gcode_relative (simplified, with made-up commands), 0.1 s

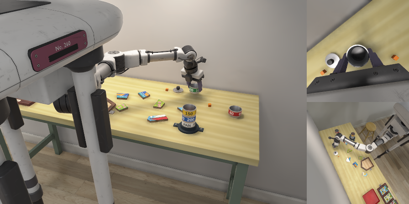R 904 -257 54, 32 -14 -94, -37 -93 1, 58. Base. Camera -331 -491 663, 81 31 -49, 35 -94 -1

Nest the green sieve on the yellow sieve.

G91 G1 X-10.0 Y-0.5 Z17.6 A0.0 B0.0 C-0.5 S48.0
